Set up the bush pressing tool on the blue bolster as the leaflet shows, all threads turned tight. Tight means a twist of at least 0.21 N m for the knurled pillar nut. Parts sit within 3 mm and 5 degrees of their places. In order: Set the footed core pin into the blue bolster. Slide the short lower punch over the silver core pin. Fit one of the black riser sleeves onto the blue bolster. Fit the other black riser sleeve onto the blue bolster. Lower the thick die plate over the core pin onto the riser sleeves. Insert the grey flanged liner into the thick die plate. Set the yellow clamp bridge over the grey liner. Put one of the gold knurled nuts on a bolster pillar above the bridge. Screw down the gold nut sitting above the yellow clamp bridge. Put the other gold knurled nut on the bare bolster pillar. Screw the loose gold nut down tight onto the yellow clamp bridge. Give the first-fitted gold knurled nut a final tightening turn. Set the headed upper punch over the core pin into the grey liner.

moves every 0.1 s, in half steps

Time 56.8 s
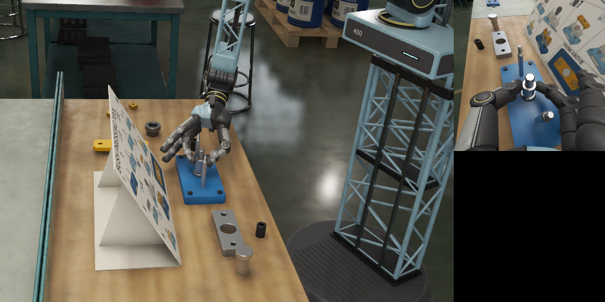C529 R501711615484555418402499518020t500476675i530599675m500520677r470600675e530561648

R500504500
hold
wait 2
Rt500518493m500473489
Rt500506498m500490497
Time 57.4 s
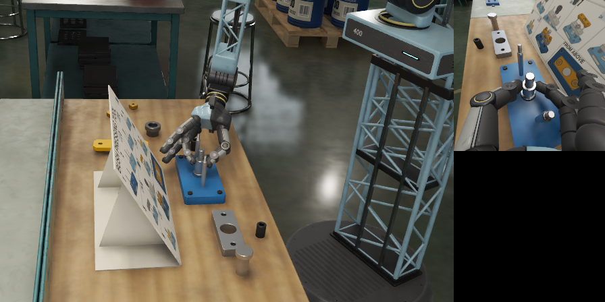C529 R501711615484555418402499518021t500476675i530599675m500520677r470600675e530562648

R500500500498500501500t500499500m500499500
Rm500500499
Rm500500499
Rt500499500m500500499
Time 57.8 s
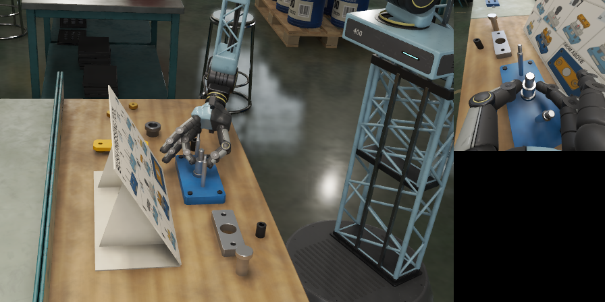C529 R501711615484554418402498518025t500474675i530599675m500522677r470600675e530562648

R500488500t500497500m500502500
R500470500t500493500i500508495m500508500r500508495
R500442500t500491500i500514491m500509501r500514491
R501420502t500494500i500519487m500506501r500515490
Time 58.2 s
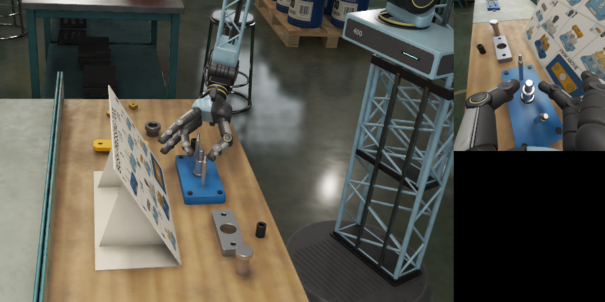C529 R501703615483554418402498519039t500467676i530609669m500530678r470609669e532556649

R500406512t500498500i500515489r500515489e536414507
R499410528502502499500i500512491r500512491
R500450553502516499500i500507494r500509493
R498494579503528501500
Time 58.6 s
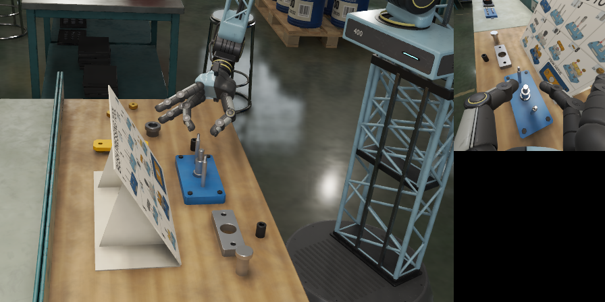C529 R501689621480555419403498523041t500466676i530624658m500531678r470623659e538540652

R500528590504536500500i500501499
R500538590504538500500e475528525
R500544587504538500500i500503497r500500499e473536522
R499544588504536500500i500504496e472540525
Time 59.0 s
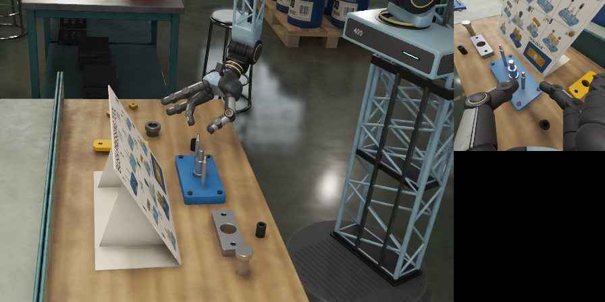C529 R500697642457558431414497550041t500466676i530621660m500531678r470623659e534544658

R499544588504536500500r500501499e474540524
R499544585504536500500i500503497r500503497
R501548575504534500500i500503497r500503497
R499550564504528500500r500505496
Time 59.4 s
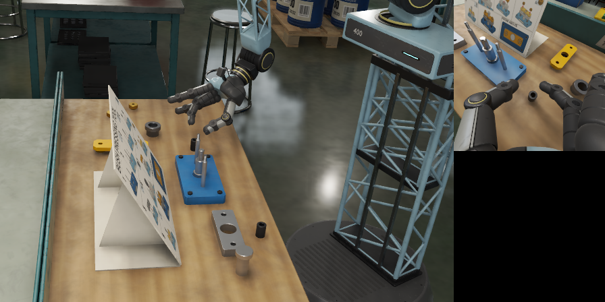C529 R499706659442560445428495570041t500466676i530620661m500531678r470620661e528554664

R501544538503516501500i500503497
R501532513
R500522500
R500512500i500503497r500502498e497514490
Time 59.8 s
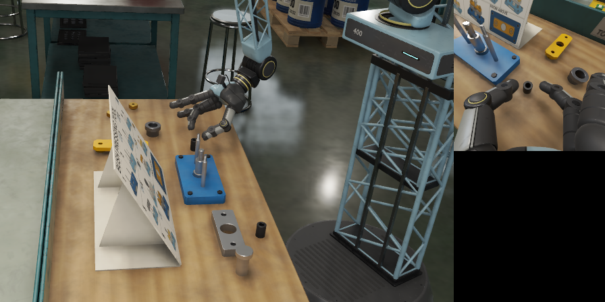C529 R499713662439560448432495573041t500466676i530619662m500531678r470624658e525561666

R500506500e500506491
Ri500503497
Ri500503497
Ri500503497
Rr500503497
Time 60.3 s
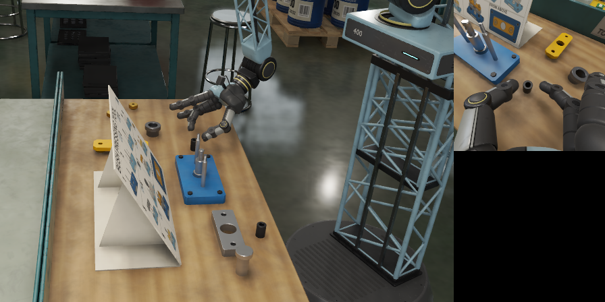C529 R499713662440560448432495573041t500466676i530616664m500531678r470623659e525562665

Ri500505496
Ri500506495
hold
Rt500501500i500507494r500502498
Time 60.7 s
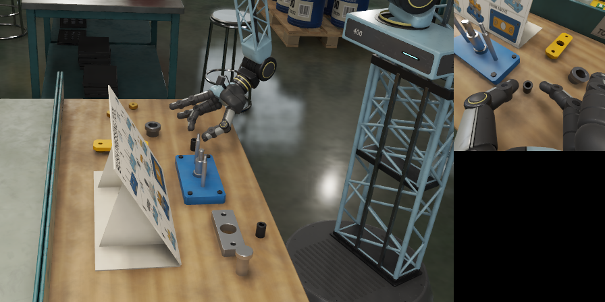C529 R499713662440560448432495573041t500466676i530618663m500531678r470622659e525562665

R495508496500502500500i500505496r500503497
R490518490i500505496
R489526488i500503497r500504496
R492526493
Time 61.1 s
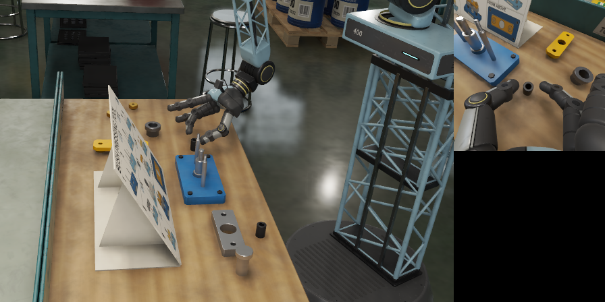C529 R497715661439560448432495573040t500467676i530623658m500531678r470622660e524565664

R496524497
R499518498i500503497
R500512500
R500506500i500504496
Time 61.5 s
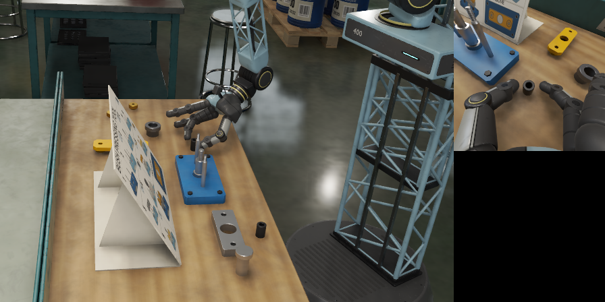C529 R497720660439560448432495573040t500467676i530622660m500531678r470622659e523569664

hold
hold
hold
Rt500503500i500503497m500496500r500503497
Rt500504500m500495500
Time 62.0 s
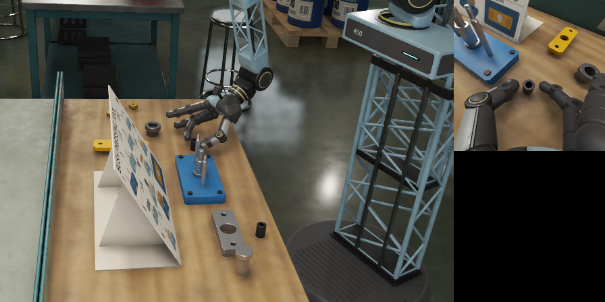C529 R497721660439560448432495573037t500468676i530622660m500529678r470622660e523569664

Rt500504500m500495500
Rt500504500i500503497m500495500
Rt500504500m500495500
Rt500504500m500495500
